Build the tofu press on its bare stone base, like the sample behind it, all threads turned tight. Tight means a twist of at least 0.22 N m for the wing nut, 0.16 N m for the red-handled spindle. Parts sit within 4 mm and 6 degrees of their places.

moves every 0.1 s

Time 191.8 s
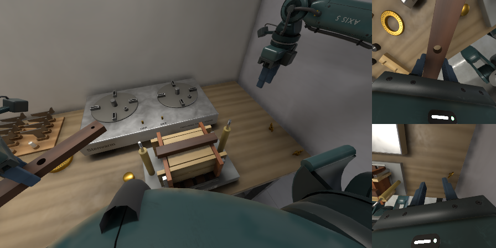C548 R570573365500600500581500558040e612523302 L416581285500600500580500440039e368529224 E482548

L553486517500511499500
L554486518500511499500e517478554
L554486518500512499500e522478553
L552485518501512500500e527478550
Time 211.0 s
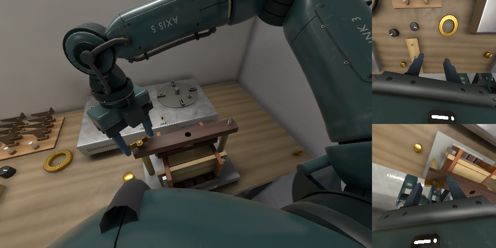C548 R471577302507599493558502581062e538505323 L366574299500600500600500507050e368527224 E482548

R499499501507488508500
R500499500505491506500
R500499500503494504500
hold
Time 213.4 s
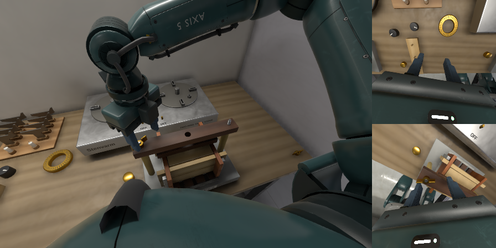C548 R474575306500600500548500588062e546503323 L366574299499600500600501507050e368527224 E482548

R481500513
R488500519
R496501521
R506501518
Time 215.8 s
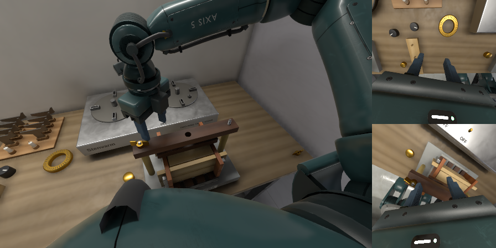C548 R480576313499600500549500587062e553505324 L366574299500600500600500507050e368527224 E482548

R506500480
R496500481
R488500484
R481500491e479496497
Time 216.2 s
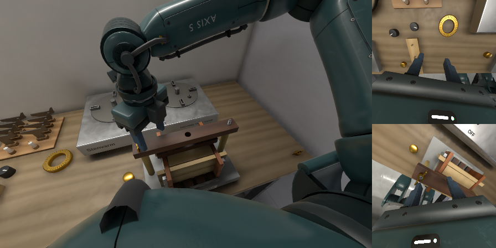C548 R477576306500600500548500588061e550504324 L366574299499600500600501507050e368527224 E482548

R477501499
R479501508
R483500516
R491500520
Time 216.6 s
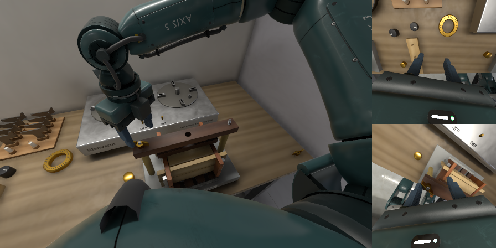C548 R470576310500600499548501588062e543505323 L366574299499600500600501507050e368527224 E482548

R499500520
R509500517
R516500513
R522501504
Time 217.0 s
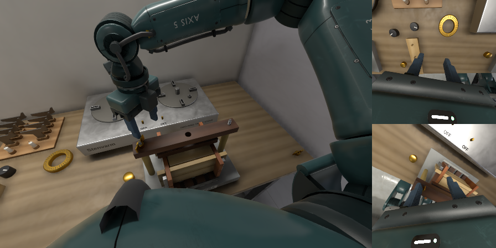C548 R474576316499600499548501587062e547506324 L367574299500600500600500507050e368527224 E482548

R523500495
R519500487
R513500481
R504500479
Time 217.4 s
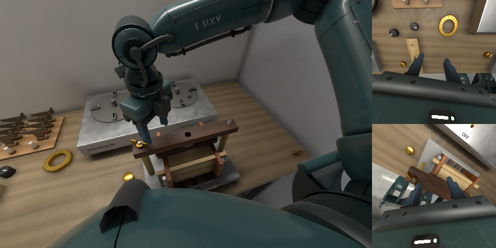C548 R480576310499600500549500587062e553505324 L366574299500600500600500507050e368527224 E482548

R495500481
R486500486
R482500490
R489500489
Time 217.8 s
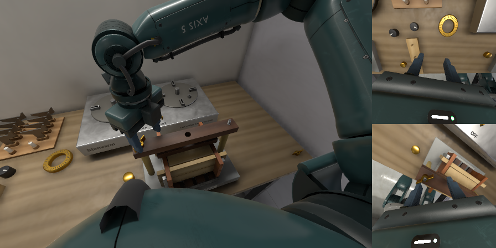C548 R475576305500600500548500588062e548504323 L366574299500600500600501507050e368527224 E482548

R496500487
R492500493
R484500500e484498497
R486500503
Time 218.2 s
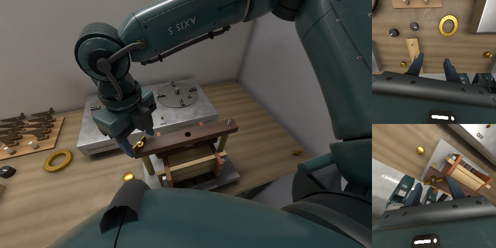C548 R471576302500600500548500588062e543503323 L366574299500600500600501507050e368527224 E482548

hold
hold
hold
hold
hold
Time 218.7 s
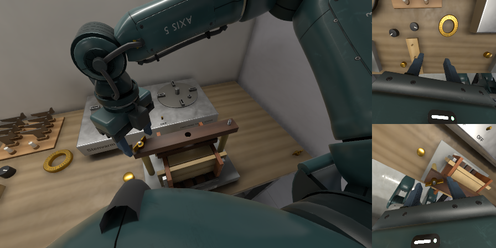C548 R471576303500600500548501588062e542503322 L366574299500600500600500507050e368527224 E482548

hold
R500505500500498500495
R500510500500497500500
R500508500500498500495
R500503500500499500495
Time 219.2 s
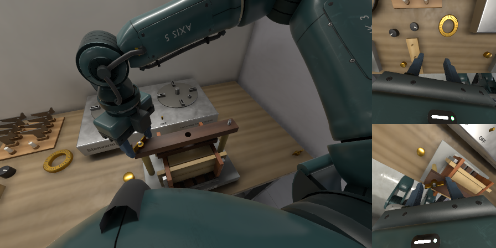C548 R471579303500600500546501589056e541505323 L366574299500600500600500507050e368527224 E482548

hold
R500500500500500500495
hold
R500500500500500500495
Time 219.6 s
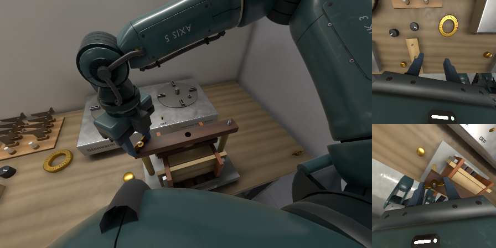C548 R471579303500600500546501589047e541505323 L366574299500600500600500507050e368527224 E482548

hold
R500500499500503500500
R500500500500517500500
R500500500500531500495
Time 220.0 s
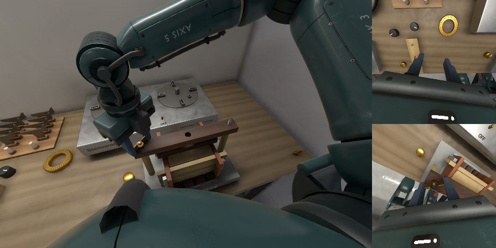C548 R471579303500600500554500584045e541504323 L366574299500600500600500507050e368527224 E482548

R500499500500534500500
R500499500500531500500
R500499500500529500500
R499499499500528500500
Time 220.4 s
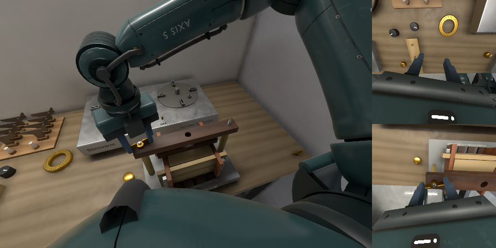C548 R471579303500600500586500551045e541501321 L366574299500600500600500507050e368527224 E482548

R499499499500529500500
R499499500500528500500e498489493
R499499500500518500500
hold
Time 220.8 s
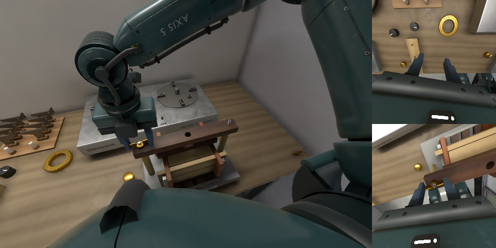C548 R471579303500600500598500518045e540497319 L366574299500600500600500507050e368527224 E482548

hold
R499499499500501500505
hold
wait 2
R499499499500500501513
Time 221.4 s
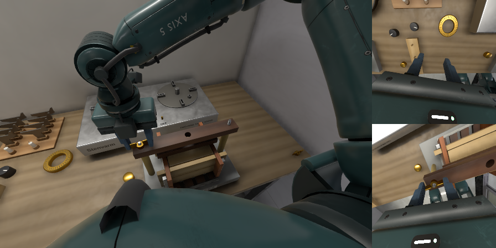C548 R471579303500600500599500517045e539497318 L366574299500600500600501507050e368527224 E482548

hold
R500500500500500500500
hold
R500497500
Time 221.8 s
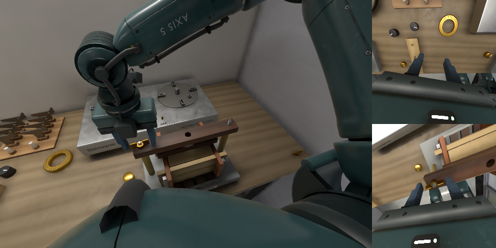C548 R471579303500600500599500517058e540497318 L366574299500600500600500507050e368527224 E482548

R500491499
R501480500
R503468501
R510462502500499500503
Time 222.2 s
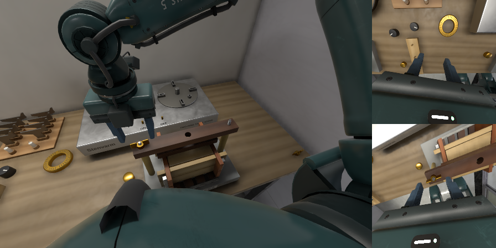C548 R471569303500600500599500517058e542494317 L366574299500600500600500507050e368527224 E482548

R522465504
R535477506500499500500
R546493507
R552506508499498500500
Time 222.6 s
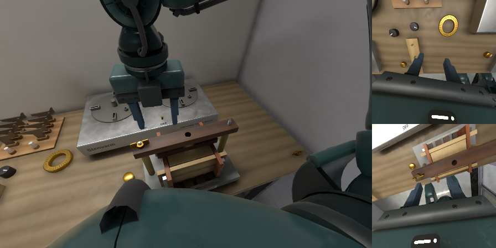C548 R488561306499600500598500518061e559492316 L366574299500600500600500507050e368527224 E482548

R554512509
R554514509500498499500e554514494
R553514509e553516490
R553514509500498499500e554522488
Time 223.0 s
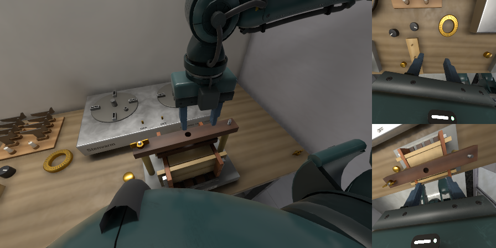C548 R511567310500600500598500521061e582498314 L366574299500600500600500507050e368527224 E482548

R554515509e555527484
R554515509500498499500e554530478
R553514509e552535474
R553514509500499499500e549540470
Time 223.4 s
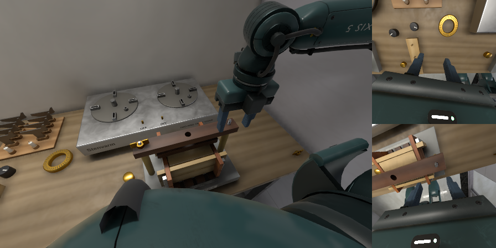C548 R533573314500600500597500523061e606511305 L366574299500600500600500507050e368527224 E482548

R553514509500498499500e545542465
R554514510
R554514510501499499500
R554514510500499500500
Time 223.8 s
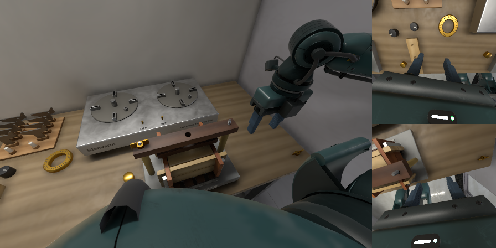C548 R556579318500600501597500525061e623532288 L366574299500600500600500507050e368527224 E482548

R554515509500498499500
R555515510500498499500
R555514510e507528461
R555514509500499499500e505517463
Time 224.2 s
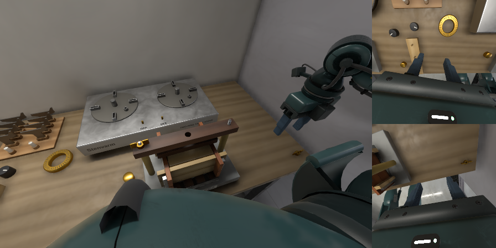C548 R579585322499600500596501527061e629549270 L366574299500600500600500507050e368527224 E482548

R555514509e504510466
R555515510501498499500e502503472
R554517510e502498476
R549524509500498499500e501500483
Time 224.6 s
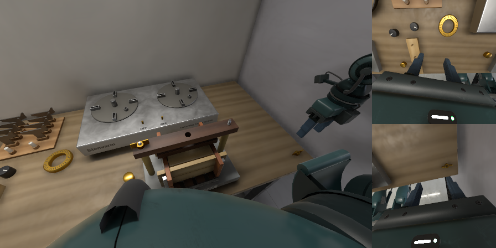C548 R602593325500600500595500530061e630551257 L366574299500600500600500507050e368527224 E482548

R541534508e500503488
R530541506500499499500e500501492
R517542504e500500497
R508536502
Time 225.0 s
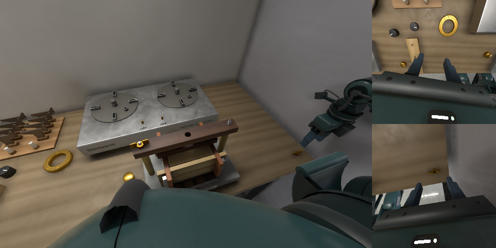C548 R613610327500600499595500531061e630552254 L366574299500600500600500507050e368527224 E482548

R503525502
R501514501
R500506500
hold
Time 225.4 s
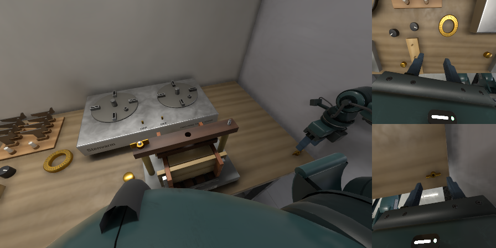C548 R613615327501600500595499531061e630551254 L366574299500600500600500507050e368527224 E482548

hold
hold
R499506501
R499513501501500500500
R499522501
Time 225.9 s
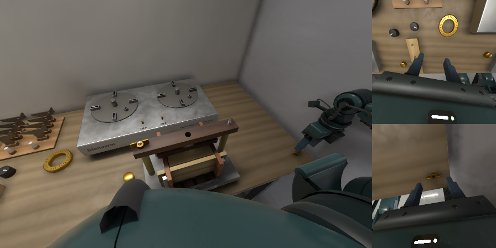C548 R613618327501600500595499531061e630551255 L366574299500600500600500507050e368527224 E482548

R499528501
R499525501
R500517500
R500508499
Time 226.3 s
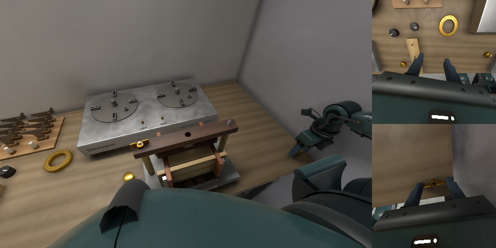C548 R613628328501600501595499531061e630550258 L366574299500600500600500507050e368527224 E482548

hold
R500500500
R500500500500500500460
R500500500500500500460
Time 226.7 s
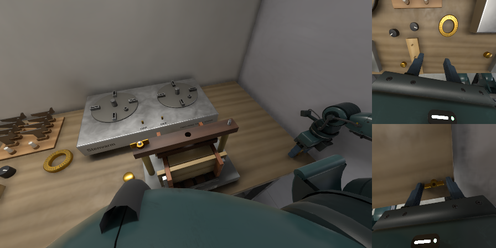C548 R613628328501600501595499531054e630550258 L366574299500600500600500507050e368527224 E482548

R500500500500500500460
R500500500500500500460
R500500500500500500490
R500500500500500500490
R500500500500500500490
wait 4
R500494500e501493500
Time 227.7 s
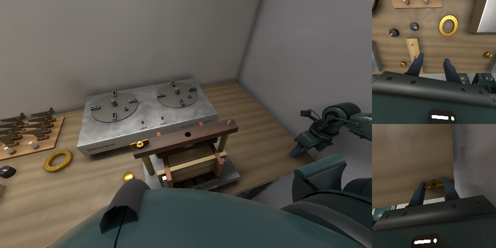C548 R613628328501600501595499531045e630550258 L366574299500600500600500507050e368527224 E482548

R499485500e501491500
R494473500500498500500
R488464500500497500500
R475460499500496500500
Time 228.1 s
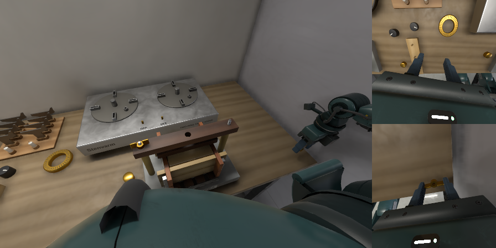C548 R610618328501600501594499533045e631547256 L366574299500600500600500507050e368527224 E482548

R464461498499495500500
R457464498499495500500
R454467498500495500500e499499518
R454467498500495500500
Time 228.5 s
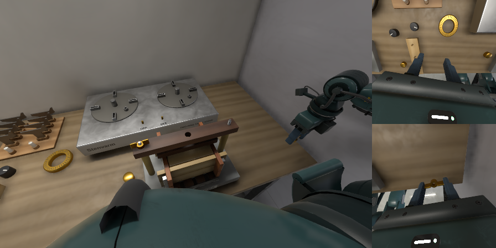C548 R593602327501600501592499540045e630546261 L366574299500600500600501507050e368527224 E482548

R454467498500495501500
R453468498500494501500
R453468498500494501500
R454468498499495500500
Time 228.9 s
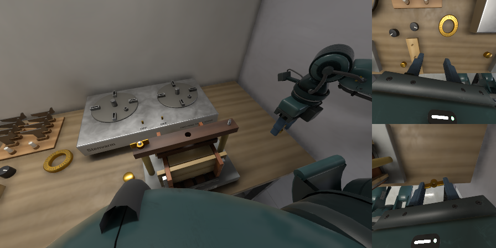C548 R573588326500600502588499548045e628542274 L366574299499600500600501507050e368527224 E482548

R454467497499495500500
R454467498500495501500
R453467498500495501500e478473541
R454468498500495500500e473468540
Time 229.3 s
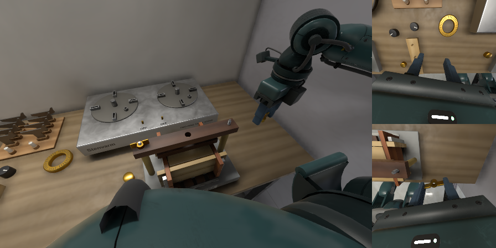C548 R553574324500600501584499554045e621532293 L366574299499600500600501507050e368527224 E482548

R455469498500495500500e470467536
R459476498500495501500
R465486498500496501500
R477504499
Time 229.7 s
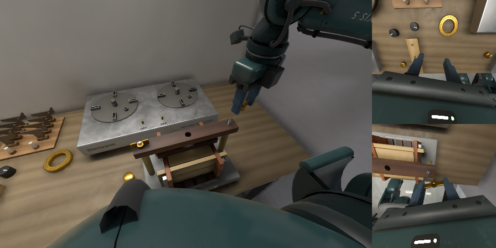C548 R535564323500600501580499560045e609520306 L366574299499600500600501507050e368527224 E482548

R486519499500498500500
R494522500
R498517500
R500510500
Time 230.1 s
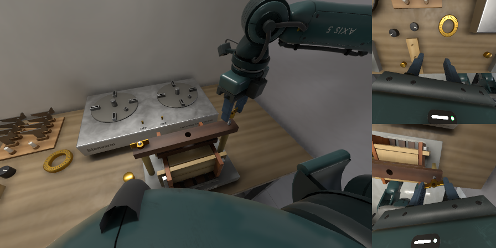C548 R532572323500600501579499561045e606522309 L366574299500600500600500507050e368527224 E482548

R501505500
hold
R500500500
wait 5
R500501500
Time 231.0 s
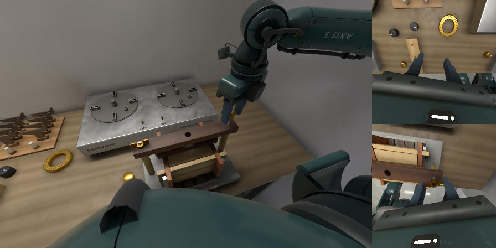C548 R532573323500600501579499561045e606522309 L366574299500600500600500507050e368527224 E482548

R501502500499500500500
R501503500
R500504500
R500504500
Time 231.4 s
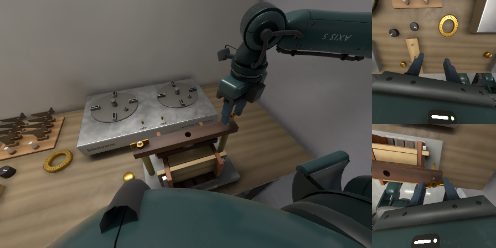C548 R532574323500600500579500561045e606523309 L366574299500600500600500507050e368527224 E482548

R500504500
R500503500
hold
hold
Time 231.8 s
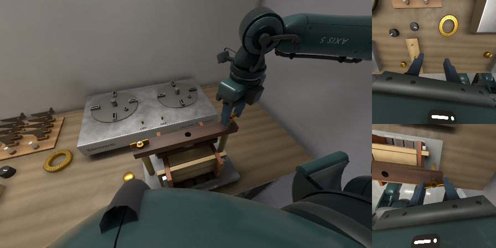C548 R532575323500600500579500561045e606523309 L366574299500600500600500507050e368527224 E482548

hold
R500502500
R500505500
R500507500
R500506500
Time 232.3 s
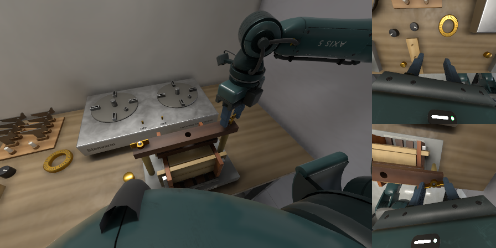C548 R532577323500600500579500561045e606524309 L366574299500600500600500507050e368527224 E482548

R500504500
hold
hold
R500502500500500500517
hold
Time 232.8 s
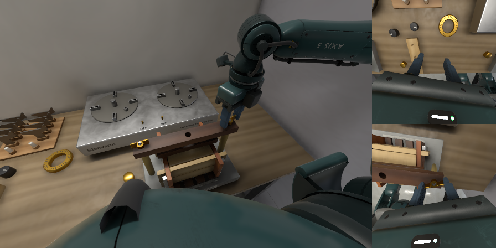C548 R532578323500600500579500561046e606524309 L366574299500600500600500507050e368527224 E482548

hold
hold
hold
hold
R500500500500488500500
